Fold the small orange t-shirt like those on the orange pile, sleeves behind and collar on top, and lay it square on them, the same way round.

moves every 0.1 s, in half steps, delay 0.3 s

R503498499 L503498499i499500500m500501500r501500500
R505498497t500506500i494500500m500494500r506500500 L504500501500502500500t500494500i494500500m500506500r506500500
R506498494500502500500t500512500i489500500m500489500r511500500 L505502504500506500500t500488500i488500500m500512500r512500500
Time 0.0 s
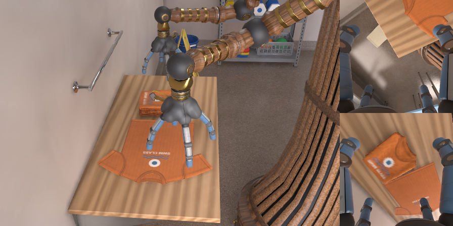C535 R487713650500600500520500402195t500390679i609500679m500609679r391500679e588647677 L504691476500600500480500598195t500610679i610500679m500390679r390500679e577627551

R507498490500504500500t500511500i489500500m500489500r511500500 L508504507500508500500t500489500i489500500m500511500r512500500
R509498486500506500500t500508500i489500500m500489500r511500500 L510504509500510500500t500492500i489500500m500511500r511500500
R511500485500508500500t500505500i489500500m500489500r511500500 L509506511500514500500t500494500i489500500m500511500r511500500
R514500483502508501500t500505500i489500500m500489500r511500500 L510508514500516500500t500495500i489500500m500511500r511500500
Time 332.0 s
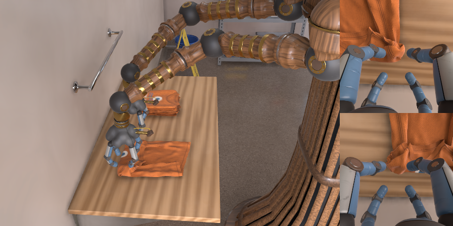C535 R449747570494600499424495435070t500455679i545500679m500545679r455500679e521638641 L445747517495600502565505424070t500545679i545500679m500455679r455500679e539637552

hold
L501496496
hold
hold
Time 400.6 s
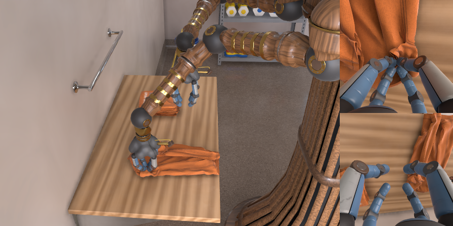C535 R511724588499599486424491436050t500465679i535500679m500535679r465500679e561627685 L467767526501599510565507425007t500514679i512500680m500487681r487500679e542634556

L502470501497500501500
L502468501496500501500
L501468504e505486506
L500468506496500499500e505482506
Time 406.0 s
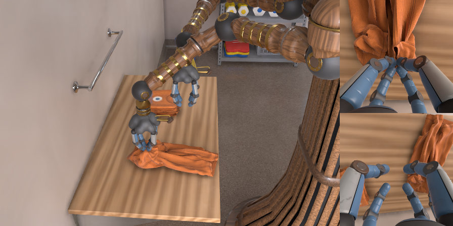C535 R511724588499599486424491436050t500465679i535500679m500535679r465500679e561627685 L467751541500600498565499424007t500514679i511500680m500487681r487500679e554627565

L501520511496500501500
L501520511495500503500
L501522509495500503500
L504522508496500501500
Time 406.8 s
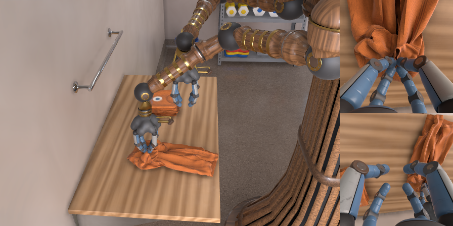C535 R511724588499599486424491436050t500465679i535500679m500535679r465500679e561627685 L467761547499599490565493425004t500513679i510498679m502490680r487500679e557636565

hold
hold
hold
L503498499
hold
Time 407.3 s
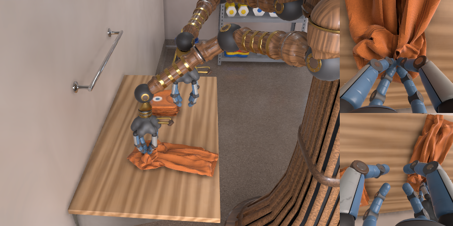C535 R511724588499599486424491436050t500465679i535500679m500535679r465500679e561627685 L467761547499599490565493425005t500514679i510499680m501489680r487500679e557637565

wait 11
L505498497t500478485i466501474m499533474r533500476
Lt500490492i484501487m499517486r518500487
L507498498t500507498i511501499m499493496r495501497
L507498498t500516500i522501502m499482499r484501500
L507498498t500516502i521501501m498480501r482501502
L507498498i513501500m499485502r486500502
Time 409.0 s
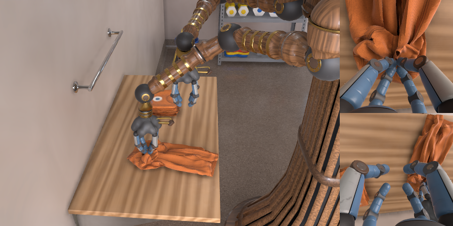C535 R511724588499599486424491436050t500465679i535500679m500535679r465500679e561627685 L467761547499599490566493425007t500514678i511499679m501488679r487499678e557637565

L507498498t500502501i503500499m500495501r495500501
L506496495
L506494495r501500500
L505492497m500501500
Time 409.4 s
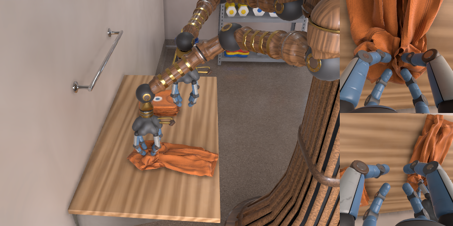C535 R511724588499599486424491436050t500465679i535500679m500535679r465500679e561627685 L468761547499599490565493425042t500531679i531500679m500469678r470500679e558637566

L503486499
L501480498
L501474498
L501470498
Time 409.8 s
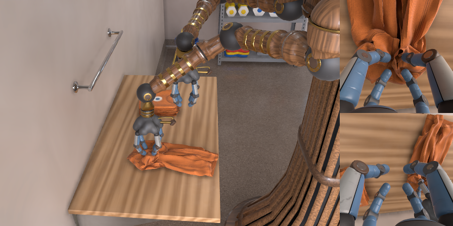C535 R511724588499599486424491436050t500465679i535500679m500535679r465500679e561627685 L469760547499599490565493425041t500530679i530500678m500470679r470500679e559635566

L498466499e491480501
Re498498499 L496462499
L492458498
L492460498
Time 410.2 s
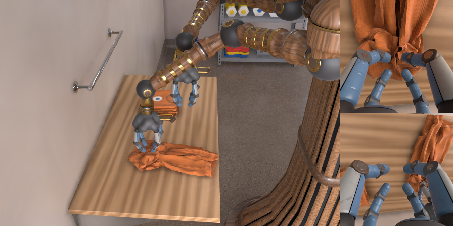C535 R511724588499599486424491436050t500465679i535500679m500535679r465500679e561627685 L468754547499600490565493425040t500530679i530500678m500470679r470500679e559631568

L496476499
L500490500
hold
hold
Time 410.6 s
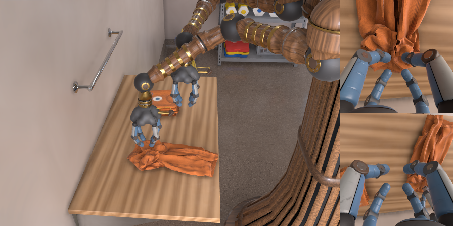C535 R511724588499599486424491436050t500465679i535500679m500535679r465500679e560627685 L467746547499600490566493425040t500530679i530500678m500470679r470500679e559627568

B496500500
B486501500
B471502500
R511494497499500502500 B458502500
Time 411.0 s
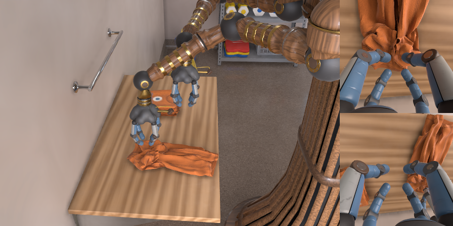C535 R511724588499599486424491436050t500465679i535500679m500535679r465500679e561627685 L467746547499599490565493425040t500530679i530500678m500470679r470500679e560627568

B448502500
B443503499
B443503499
R495502496 B448503500
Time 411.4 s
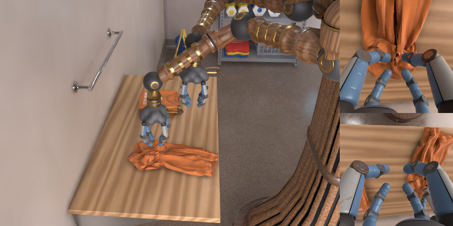C535 R528723587499599486424490436050t500465679i535500679m500535679r465500679e578626684 L484746545499600490565493425040t500530679i530500678m500470679r470500679e577626567

B458502500
B471502500
B486501500
hold
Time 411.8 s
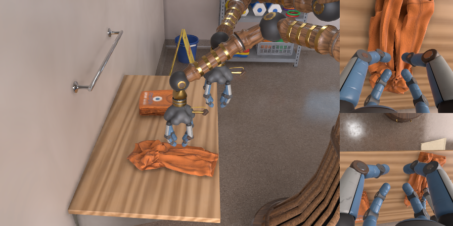C535 R553723584499599486424490436050t500465679i535500679m500535679r465500679e600627681 L508746543498599490565494425040t500530679i530500678m500470679r470500679e599627564

hold
hold
L507494498500500500500
hold
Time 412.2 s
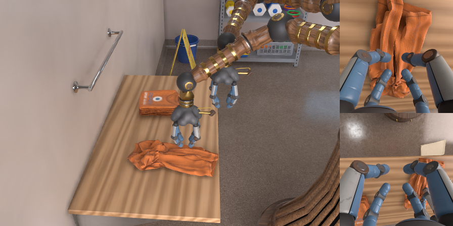C535 R554724584499599486424490436050t500465679i535500679m500535679r465500679e604627681 L509747543499599490565493425040t500530679i530500678m500470679r470500679e602627563

hold
hold
hold
hold
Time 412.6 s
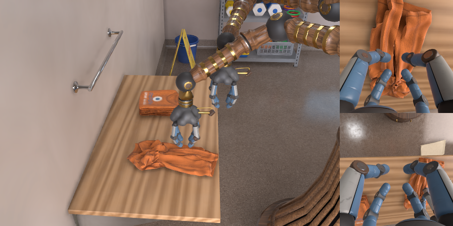C535 R555723584499599486424490436050t500465679i535500679m500535679r465500679e604627681 L510746543499599490565493425040t500530679i530500678m500470679r470500679e603627564

L503502497t500501499i501500500m500499500r499500500
L506504495502502501500t500507499i506500500m500493500r493500500
L506508494t500512500i512500500m500488500r488500500
L504510493502502501500t500516500i516500500m500484500r484500500
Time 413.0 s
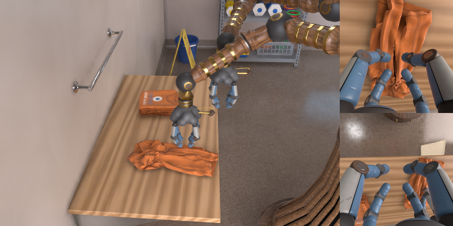C535 R554724584499599486424490436050t500465679i535500679m500535679r465500679e604627681 L510747542499599490565493425041t500531679i531500678m500470679r470500679e602627563

L502514492503504499500t500516500i518500500m500483500r483500500
L503516490504506499500t500513500i514500500m500486500r486500500
L506518489
L506518489504504499500t500503500
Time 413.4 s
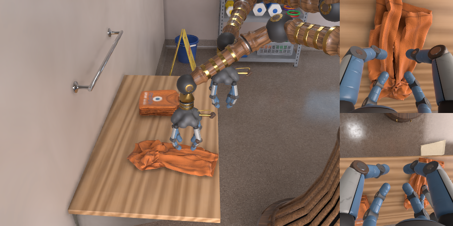C535 R554724584499599486424490436050t500465679i535500679m500535679r465500679e604627681 L510749542499600491564494423074t500548679i546500678m500454678r454500679e602628563

L505516491504504499500
L505516491504504499500
L507518492503504499500e488508492
L506518489502504501500
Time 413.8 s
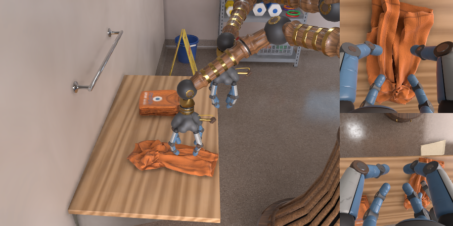C535 R554724584499599486424490436050t500465679i535500679m500535679r465500679e604627681 L511753540499600494561496421090t500555679i554500678m500445679r445500679e600630562

L505516491504506501500
L506518489504504499500
L506518489504504499500
L505516491504504499500
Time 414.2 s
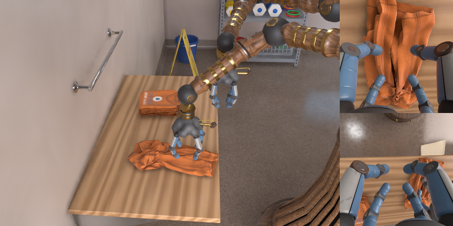C535 R554724584499599486424490436050t500465679i535500679m500535679r465500679e604627681 L512758538499600497558498418090t500555679i555500678m500445679r445500679e599631561

L504514493502504501500
L504514493502504501500
L504510493
L504506495502502501500
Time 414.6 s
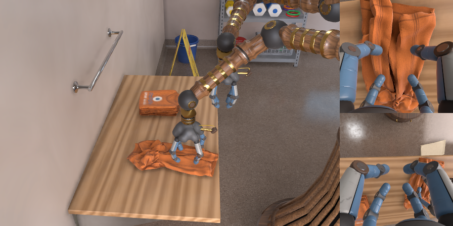C535 R554724584499599486424490436050t500465679i535500679m500535679r465500679e604627681 L512762537500600499555499417090t500555679i555500678m500445679r445500679e597633560

L503502497
hold
hold
hold
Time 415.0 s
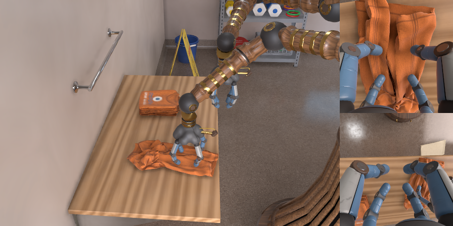C535 R554724584499599486424490436050t500465679i535500679m500535679r465500679e604627681 L513764536500600500554500416090t500555679i555500678m500445679r445500679e597634559

hold
L503500499
L503504499
L501508498
L501510496
L503508499e488506492
L503508499
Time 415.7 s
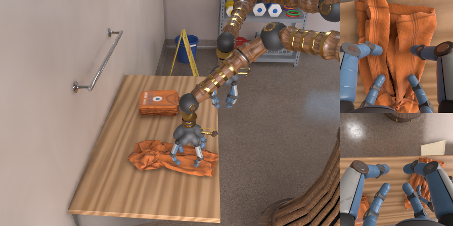C535 R554724584499599486424490436050t500465679i535500679m500535679r465500679e604627681 L513764536500600500554500416090t500555679i555500678m500445679r445500679e597635559

L501506498
L503508499
L503508499
L503510497i501500501
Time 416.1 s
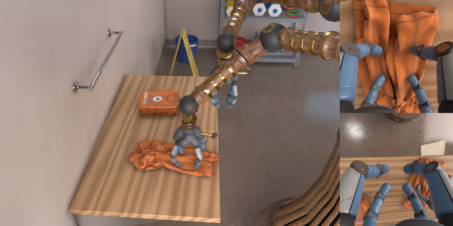C535 R554724584499599486424490436050t500465679i535500679m500535679r465500679e604627681 L513767536500600500554500416090t500555679i554500678m500445679r445500679e596636558

L503498499
Lm500499501
hold
hold
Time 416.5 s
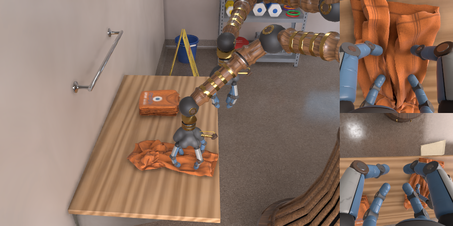C535 R554724584499599486424490436050t500465679i535500679m500535679r465500679e604627681 L513767537500600500554500416090t500555679i554500678m500446678r445500679e596636558

hold
hold
L501500496500500500500i502500501
hold
hold
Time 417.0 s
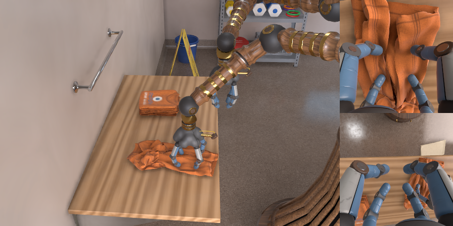C535 R554724584499599486424490436050t500465679i535500679m500535679r465500679e604627681 L513767537500600500554500416090t500555679i554500679m500445679r445500679e596636558

hold
L503502497
L505500497
L507500498500498500500
L511500497
L514500496500496500500m501500500
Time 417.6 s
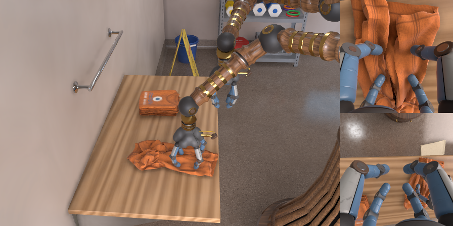C535 R554724584499599486424490436050t500465679i535500679m500535679r465500679e604627681 L513767536500600500554500416090t500555679i555500679m500445679r445500679e596636558

L516500497
L518500497499496502500
L520500498497496501500
L520500498498496499500
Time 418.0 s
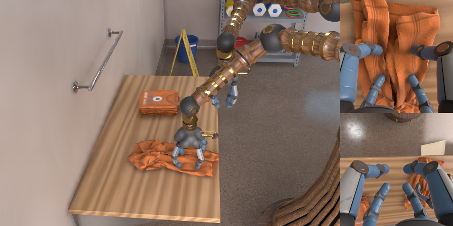C535 R554724584499599486424490436050t500465679i535500679m500535679r465500679e604627681 L515767536500600501556500417091t500555679i554500679m500445679r445500679e597636559

L518500497500494500500i502500500
L518502495
L518502495500496500500m500501499
L518500497500496500500
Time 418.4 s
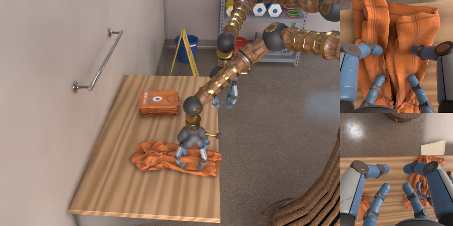C535 R554724584499599486424490436050t500465679i535500679m500535679r465500679e604627681 L518767536500600500559500419091t500555679i554500679m500445679r445500679e600635561

L520500498500496500500
L520500498500496500500
L518502497498496499500i502501500
L516502495498494499500i502501501m500500501
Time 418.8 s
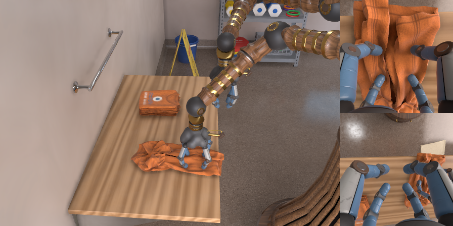C535 R554724584499599486424490436050t500465679i535500679m500535679r465500679e604627681 L522767536500600500562500421090t500555679i555499679m500446678r445500679e602635562

L518500495t500500501i502502501
L518500495500496500500
L516502497500496500500
L514502496
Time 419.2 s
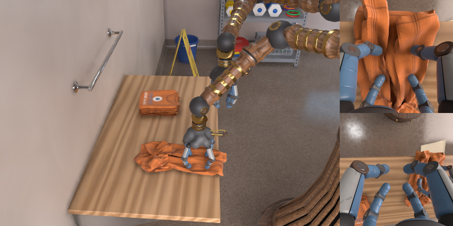C535 R554724584499599486424490436050t500465679i535500679m500535679r465500679e604627681 L524767535500600500565500424090t500555679i555499679m500445679r445500679e604634563

L511502497500498500500t500500499
L509502499
hold
Lm500501500
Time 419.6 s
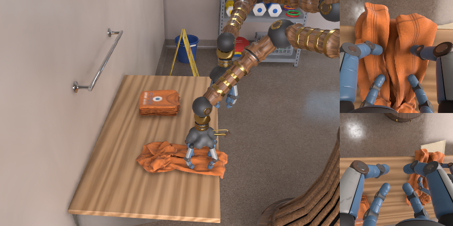C535 R554724584499599486424490436050t500465679i535500679m500535679r465500679e604627681 L527767535500600500566500425090t500555679i555500679m500445679r445500679e605634564

hold
Li502500500
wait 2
Li503500501
hold
Lt500500501
Li502499501m500501499
hold
L503502497t500501500
L503504497502500501500
L503504497504500501500
hold
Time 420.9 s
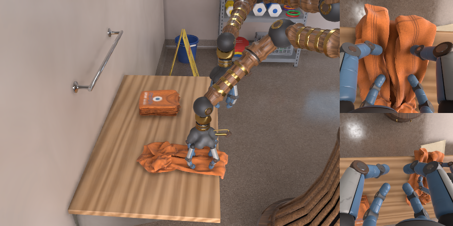C535 R554724584499599486424490436050t500465679i535500679m500535679r465500679e604627681 L527767535500600500567500425089t500554679i555500679m500446678r445500679e606634564

L503504499m500500501
L503504499500498500500
L505504497m500499500
L506506495500496500500m500499500
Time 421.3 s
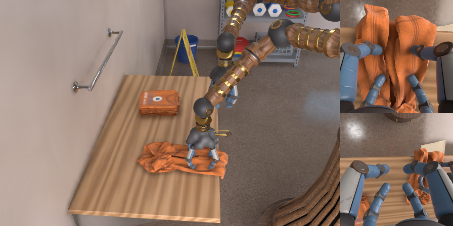C535 R554724584499599486424490436050t500465679i535500679m500535679r465500679e604627681 L527767535500600502567501425089t500554679i555500679m500446679r445500679e605633564

L506504494499492502500
L508504494501492503500i502500500
L508504494502492501500t500502500
L508504494500492500500
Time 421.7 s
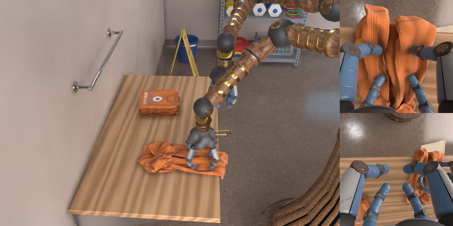C535 R554724584499599486424490436050t500465679i535500679m500535679r465500679e604627681 L528767535500600502569501428090t500554679i555500679m500445679r446500679e605633564

L506504494500492500500r499501501
L508504494500492500500t500502501
L509504492500492500500i501501501m499501501
L509504492500492500500
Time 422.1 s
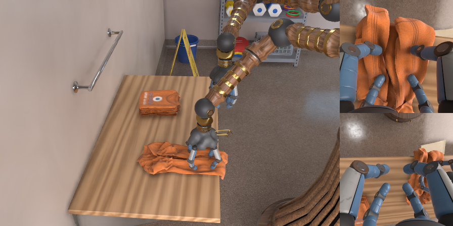C535 R554724584499599486424490436050t500465679i535500679m500535679r465500679e604627681 L529767534500600502573501432090t500555678i555499679m500445679r446500679e605633564

L508504494500492500500
L508506494500492500500
L508506494500492500500m499502499
L508504494500494500500i501502500
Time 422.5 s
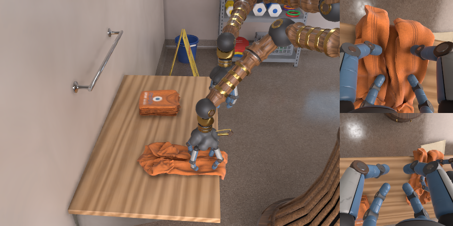C535 R554724584499599486424490436050t500465679i535500679m500535679r465500679e604627681 L530767533500600502577501436091t500555679i555499679m500445680r445500679e606633564

L506504494500496500500
Lr499501500
hold
hold
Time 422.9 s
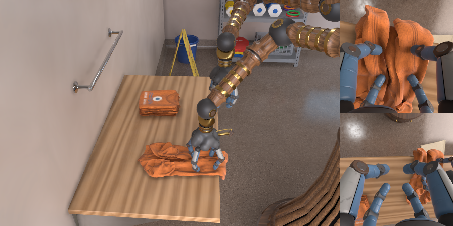C535 R554724584499599486424490436050t500465679i535500679m500535679r465500679e604627681 L530767533500600502579501439089t500555679i555500679m500446679r445500679e606632564

hold
Lm500499500
hold
Lt500497500i497500500m500503500r503500500
L503498497500498500500t500491500i491500500m500509500r509500500
L503492497500496500500t500488500i488500500m500512500r512500500
L503482499499496502500t500488500i488500500m500512500r512500500
L501472498499494502500t500488500i488500500m500512500r512500500
L501466496500492500500t500488500i488500500m500512500r513500500
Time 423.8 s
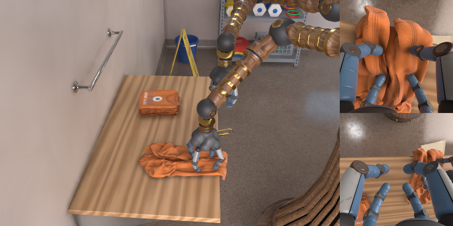C535 R554724584499599486424490436050t500465679i535500679m500535679r465500679e604627681 L531767532500600502580501441074t500546679i548500679m500453679r453500679e606632564

L499462496498492499500t500495500i489500500m500510500r507500500e496478501
L499460496498492499500t500495500i494500500m500506500r506500500e501472504
L498460493498488499500t500498499i498500499m500502499r503500499e496476501
L495462488500480500500t500489496i487500494m500513494r515500494e496474501
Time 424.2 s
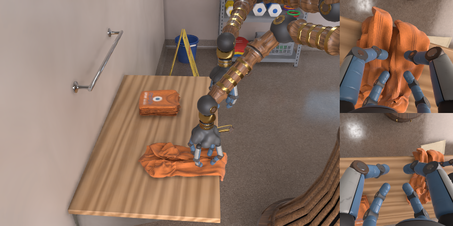C535 R554724584499599486424490436050t500465679i535500679m500535679r465500679e604627681 L531761532500600501583501444048t500533679i535500679m500465679r465500679e607627566

L490460486500472500500t500499500i499500500m500501500r501500500
L488464479500468500500t500496499i493500498m500507498r506500498
L482460478500466500500t500504502i505500503m500495503r495500503
L481466475500466500500
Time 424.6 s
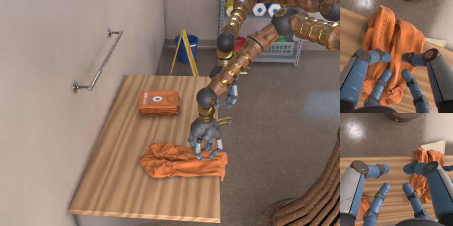C535 R554724584499599486424490436050t500465679i535500679m500535679r465500679e604627681 L529753531499600500589501455031t500526677i526500676m500475676r475500676e607621566

L477468472500468500500i504500502e473480487
L477474472501468498500r498500500
L477478474501468498500m500499500
L478482476500468500500
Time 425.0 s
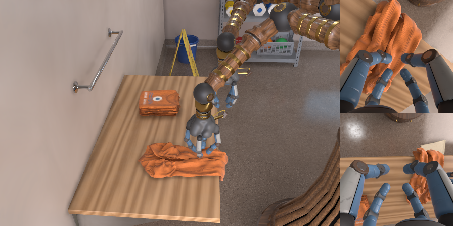C535 R554724584499599486424490436050t500465679i535500679m500535679r465500679e604627681 L524744525499600500598501482039t500529679i529500679m500471679r471500679e603616564

L477484480499468502500
L477486480500466500500e473498485
L477488480500466500500e470498482
L475490480500468500500
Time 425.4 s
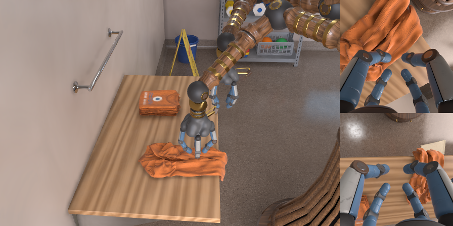C535 R554724584499599486424490436050t500465679i535500679m500535679r465500679e604627681 L519740520500600500600500507040t500530679i529500679m500470679r470500679e598615562

L475490480500468500500
L472490481502468501500
L472492481501468503500
L472492481499468502500e472502483
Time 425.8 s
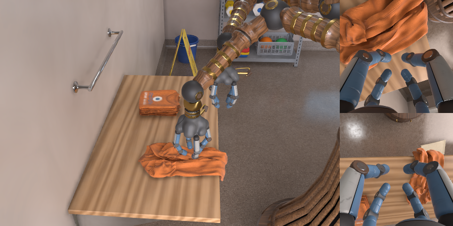C535 R554724584499599486424490436050t500465679i535500679m500535679r465500679e604627681 L513738516500600500595500532040t500530679i529500679m500470679r470500679e593614559

L474492483500468500500
L472494483500468500500
L474498483500470500500
L485498489502482501500
